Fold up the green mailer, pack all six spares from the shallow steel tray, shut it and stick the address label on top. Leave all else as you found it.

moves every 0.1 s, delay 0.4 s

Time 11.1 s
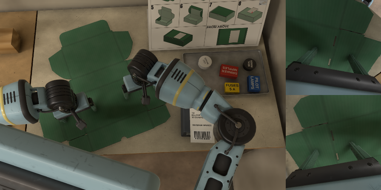C570 R493744341496600499407496464100e555687293 L440744319504600502407505464100e363686293

R496504498499503501500 L493503504500503499500
R492502496499507502500 L486502509500507499500
R489502493498510502500 L481502514500509499500
R488503491498512501500 L481502516500511499500
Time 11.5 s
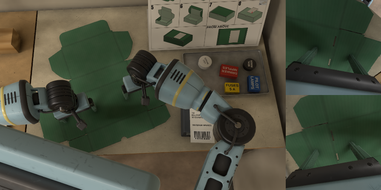C570 R493745341497600500407497464100e555687293 L440744319503600502407504464100e364686293

R489503490499513501500 L483502517501513499500
R490503489499514501500 L485502517501514499500
R493503489499513501500 L489503517501514500500e498498499
R495503488499512502500 L492503516501513500500e500500500
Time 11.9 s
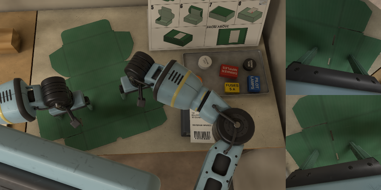C570 R491744339497600500404497472100e554687293 L435744322504600501404504472100e361687292

R497503490499511502500 L495502513500511499500e500502500
R498503491499509501500 L498502510500508499500
R499501495499506501500 L499500506501505499500
R500498498 L500497503
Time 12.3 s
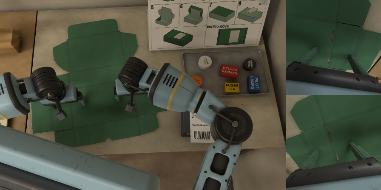C570 R487745335497600500400497491100e553686294 L429744328504600500400504492100e359687291

R500491499 L501491501
R501484502500500501500 L500483503
R505480515500498501500 L494478516500498500500
R509481529500497500500 L489479532500495500500
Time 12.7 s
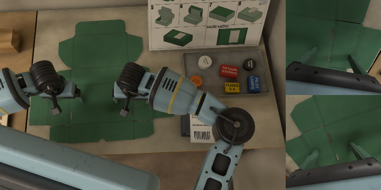C570 R486744332497600501400497504100e554686293 L428744333504600500400504504100e359687291

R510488537500496500500e489493504 L486489543500494500500
R509494539500496500500 L485500544500495500500
R508499540501497500500 L489504532
R507503538501497500500 L494503518
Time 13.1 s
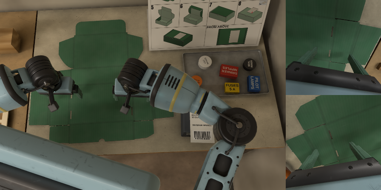C570 R487739334496600500400496503100e555684293 L427737336504600500400504503100e360684291

R506504529 L498502508
R504503517
R502502508
hold
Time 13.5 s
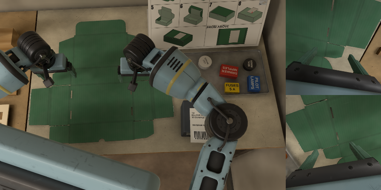C570 R491735351496600500400496498100e548683296 L421735353505600500400505496100e368684294

hold
hold
R497513498500499500500 L502513498500499500500
R495525496500498500500 L505525495500498500500
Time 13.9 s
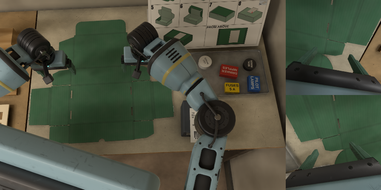C570 R493736359496600500400496496100e542684298 L421736355504600500400504496100e369685295

R496525497 L505524495
R498515498 L503514497
R498507498 L501507498
hold
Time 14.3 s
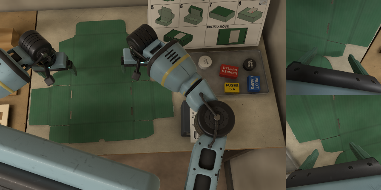C570 R492740359496600500400496495100e542685298 L422740354504600500400504495100e369686295

hold
R494502498 L506501500
R489500498 L511499500
R490494498 L510494500
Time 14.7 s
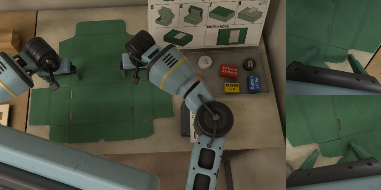C570 R491745358497600501400497494100e542688298 L423745353504600501400504495100e368689295

R494488499 L505488501
R491481499 L508481500
R487478499 L512478500
R482477498 L518477501
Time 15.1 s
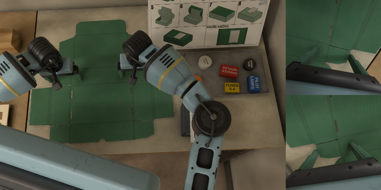C570 R490745358497600500400497494101e541688299 L425745353503600500400503494101e370689295

R481480498 L519480501
R500492499 L500492499
R521507501 L479507498e477501494
R520524502 L479524499
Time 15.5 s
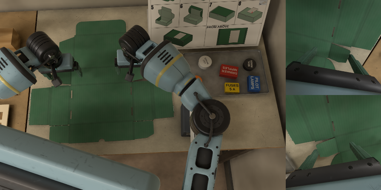C570 R487737358498600500400498495101e539685299 L427736353503600501400503494101e372686295

R506536501e507513499 L493535500
R497527500e499509501 L503527501
R493506500 L508507501
R489484499500500502500 L511485500500500498500
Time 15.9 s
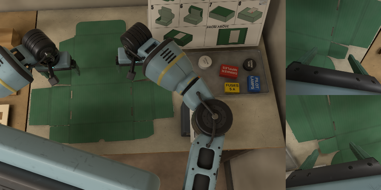C570 R490737358496600500400496494100e542685298 L423737353504600501400504494100e369685295

R488471498500500504470 L512471500500500496470
R489469499500500510500 L511469501501500490500
R493475500499500515460 L507475501501500485460
R493485500499500517460 L507485501501500483460
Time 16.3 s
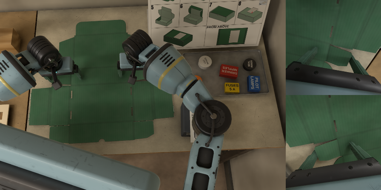C570 R489743358496600500400496494100e541687299 L425743353505600500400505495100e370688295

R490492499499500518470 L510493501502500482473
R482496498498500517500 L518497501502500483500
R475499499499500514500 L526500502501500486500
R472507499499500510500 L529507502500500490500
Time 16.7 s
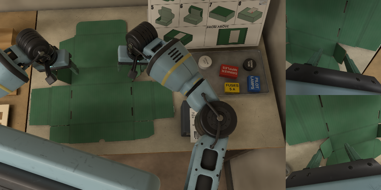C570 R484732358479598499402479494063e543684298 L430731353522598501403522495060e368685294

R474514498499500506500 L526514502500500494500
R479519498500500503500 L520519502
R485519499 L514520502
R493512500 L508513501
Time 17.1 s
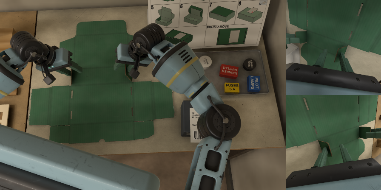C570 R475731357457590498410457495040e546689297 L438730354543590503410543495040e364690293

R498505500
hold
hold
L500501500
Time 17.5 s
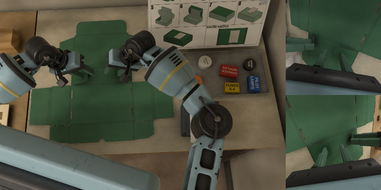C570 R467738357453588498412453495040e542694298 L447738354546589502412547495040e369695295

R502499500500500499510 L499499500500500500510
R509491501500500497500 L492491499500500502500
R516482501500500495500 L484482498500500505500
R518478501501500494500 L481478498500500507500
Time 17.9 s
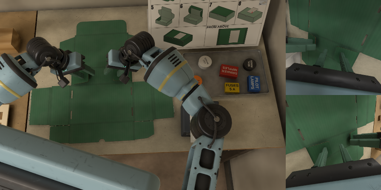C570 R467739357453588498412453495040e542695298 L447738354547588503412547495040e370696295

R519478499501500492520 L481478497499500508520
R522478492500500490500e509477495 L479477489499500510500
R525478481500500488536 L477478478499500511536e484477493
R524486466501500489500 L481486464499500511500e476480488
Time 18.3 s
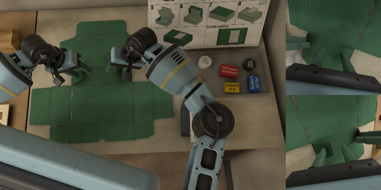C570 R473732357459591498409459495050e544690298 L441732354541591503409541495050e368691294

R521497456501500491500 L487496453499500509500
R519506452500500492500 L491506450499500508500
R516513451499499492500 L491512449498500508500
R514516451500499492500 L493515450498500507500
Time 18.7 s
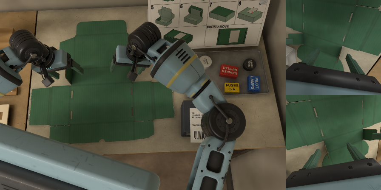C570 R482724351473596499404473495092e547683296 L433724347528596502404528495092e364684293

R513518451500500492500 L495518451499500507500e487499492
R513520452500500492500 L496520451499500508500e490499494
R512520455499500493500 L495519454499500507500e492500495
R508514468499500496500 L497515467498500504500
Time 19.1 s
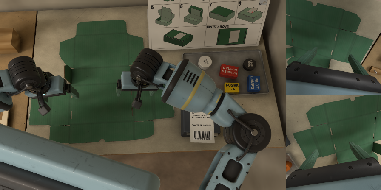C570 R489727330485599500401485494100e561680289 L428726325515599501401516494100e352681287

R504507483 L498508482
R502503493 L500504492
hold
L501500500500501500500
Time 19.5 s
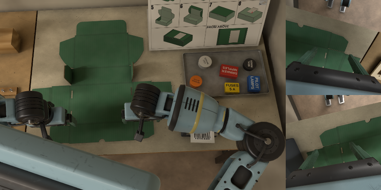C570 R495735309496600501400496494100e570682283 L425735304505600501400505494100e347681284

R499500500
hold
hold
R498512500 L500512500
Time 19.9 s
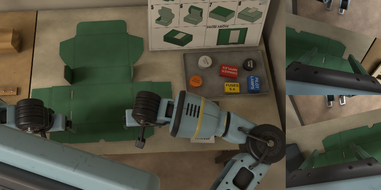C570 R495736307496600500400496494100e571682282 L425736302505600500400505494100e346682284

R497523499 L501523500
R497523499500501500500e499507502 L501523501
R497515500 L502515501
R494507499500500500500 L505507500
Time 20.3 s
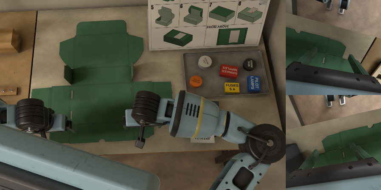C570 R495737307496600500400496494100e571682282 L425736302505600501400505495100e346682284

R491502499 L508501500
R492496500 L507495501
R494489500 L505489501
R492481499 L508482500
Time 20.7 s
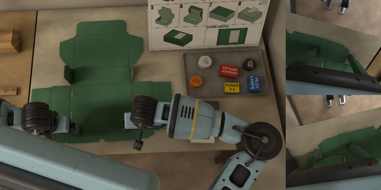C570 R493745307496600500400496495101e570685283 L425745302504600500400504495101e347686285

R489478499 L512478500
R483478499 L518477501e512486506
R482480498 L518480501e513486504
R500491500 L500491500
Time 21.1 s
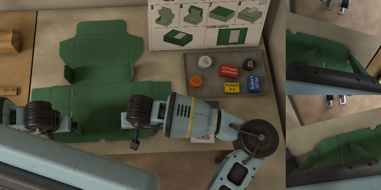C570 R492742307498600500400498495102e567684285 L427742302503600500400503495102e349685286

R521507501 L479507498
R520524501 L480524498
R507536501e506515497 L493536499
R497527501e497509503 L503526501
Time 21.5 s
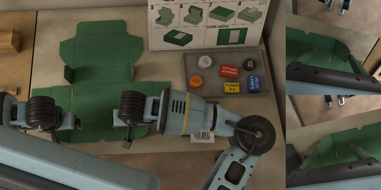C570 R488733307497600500400497495100e564679286 L430733302503600500400503495100e352679287

R492506500 L508506501
R489484499500500502500 L511484501500500499500
R488471498500500504470 L512471500500500496470
R490469499500500510500 L510469501501500490500
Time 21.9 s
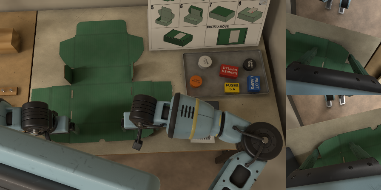C570 R493745307496600500400496495100e569685284 L426744302505600500400505495100e347686285

R492476499499500515460 L507476501502500484460e481497487
R493485500498500518461 L508485501502500482464e479506486
R490491499499500518500 L511492500501500482500e482512488
R482496499499500516500 L519497501501500484500
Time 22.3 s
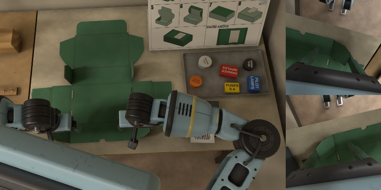C570 R488736307491600500401491495086e567683285 L430736302509600500401509495083e349683286

R474500499499500514500 L526500503501500486500
R472507498499500510500 L527508503500500490500
R474513498500500506500e489508510 L525514502501500494500
R480518499500500503500e490507509 L520519501501500497500
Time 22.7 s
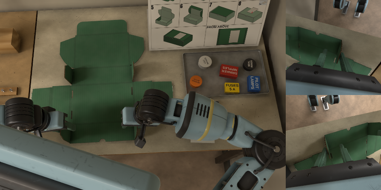C570 R483730306463593499407463495040e575687279 L436730303537593502407537495040e341687281

R486519499e492507507 L515519501
R492513499 L508512501
hold
L500501500
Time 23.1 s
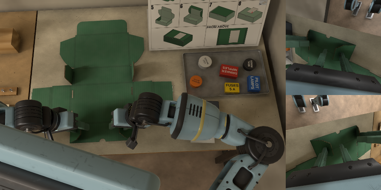C570 R472736306454589498412454495040e571691283 L447735303547588503412547496040e345692284

hold
hold
hold
R508491501500500497510 L492491499499500503510
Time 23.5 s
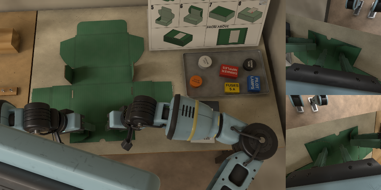C570 R470739306454589498412454495040e569692284 L449738303547588503412547495040e347694285

R517482501500500495500 L483481498499500506500
R519478501501500494500 L481477498500500506500
R519479502500500492520 L481478499500501507520
R521477507500500490500 L478477504499500510500
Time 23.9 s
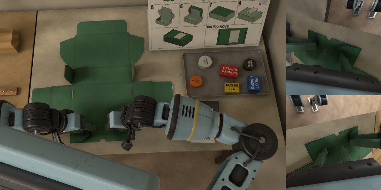C570 R470739305454589498411454495043e569692284 L448738303546589502411546495040e347694285

R524477514501500488536e499490501 L474477511499500512536e501476498
R525486530501500488500e493485503 L471486527499500512500e502483500
R526498545501500489500e489486506 L467498541499500511500e504494502
R531509548501500489500 L462510542499500511500e501501501
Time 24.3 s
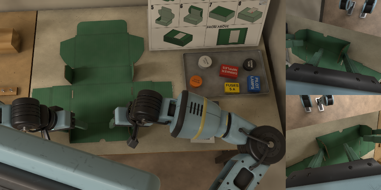C570 R479729306464593498407464495070e571686282 L440728303536593502407537496070e345687283

R537519541501500489500 L457519535499500511500e497504499
R542526530501500490500 L454526523500500511500e489506494
R542530520501500490500 L455530513500500510500
R531524512 L468523507500500506500
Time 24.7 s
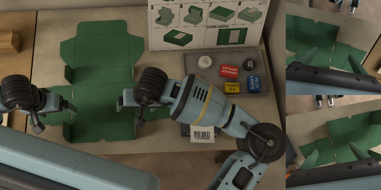C570 R491724321480598499402480495100e569680283 L426724317520598501402520495100e346681283

R517513506 L483512503
R507506502 L493505501
hold
hold
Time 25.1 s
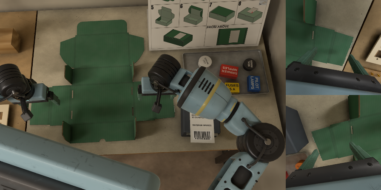C570 R508735332495600500400495495100e570683283 L408735326505600500400505495100e342684281

R500500500500500499500
hold
hold
R501509500 L501510500
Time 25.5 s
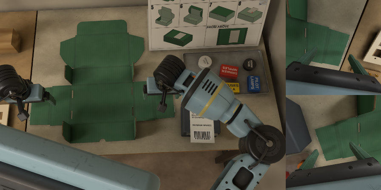C570 R511737333495600500400495495100e572685282 L405737327505600500400505495100e340685280

R502518500 L502519501
R502520500e503505498 L502519502
R501515500 L503514501
R495507500 L507507501
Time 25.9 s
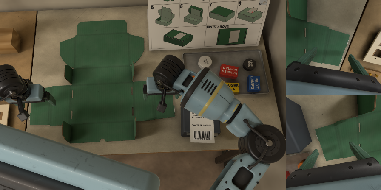C570 R511739333496600500400496495100e572686282 L405738327505600500400505495100e340686280

R490502499 L510502500
R492501500 L508501500
R496501500500500501500 L504501500
hold
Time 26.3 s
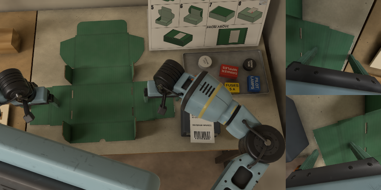C570 R512745333496600500400496495100e572687282 L406745327504600500400504495101e341689281

hold
R496494499 L504495500
R495488499 L505488500
R492482499 L508481501
R488479499 L512478501
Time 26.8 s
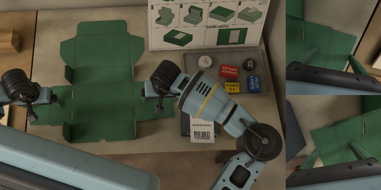C570 R510745333497600500400497495101e571687283 L408745327503600500400503495101e342689282

R482477499 L518477501
R482480499 L518480501
R501491500 L499491500e497493497
R522502502 L478502498
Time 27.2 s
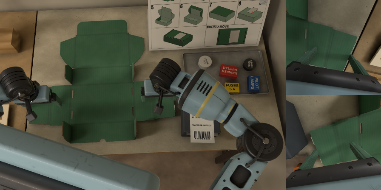C570 R509739333497600500400497495102e569685283 L409739327503600500400503495102e344686283

R520504501 L480503498
R507501500 L492501499
hold
hold
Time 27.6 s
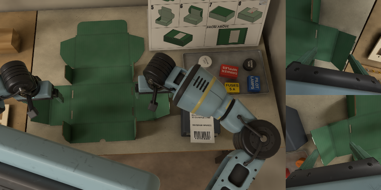C570 R507733333497600500400497495100e568682284 L411733327503600500400503495101e345683283

hold
hold
R501520500 L501520500
R501537501 L502538501
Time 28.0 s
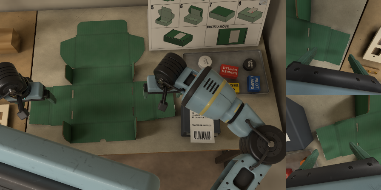C570 R512734333496600500400496495100e572683282 L406734327505600500400505495100e341683280

R497529501 L505529501
R492506500500500501500 L508506501
R488485498500500505500e498493501 L512485500501500495500
R487473498500500511480 L514473501501500489480
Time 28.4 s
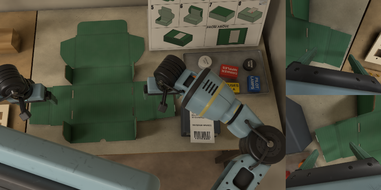C570 R512740333496600500400496495100e572685282 L406740327505600500400505495100e341685281

R486472499499500516500 L513472501501500483500
R488478499498499520462 L512478501501501480460
R493486500498499521500 L507487501502501479500
R499491500499500519469 L501492500502500481468
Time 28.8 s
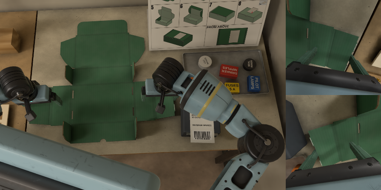C570 R509740333491600500401491495101e571687282 L410740327509600501401509495102e342688281

R503497500500500512500 L497497499501500488500
R506501500500500504470 L494501499500500496470
R508504501 L492504500
R509505501500500500478 L491505499500500500478
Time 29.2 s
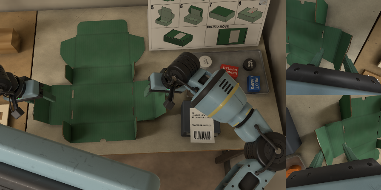C570 R506731333464593498407464495051e576688278 L413731328536593502407536496051e336689277

R508505501 L492505499
R505503500 L495503499
R505502500500500500500 L495502500
hold
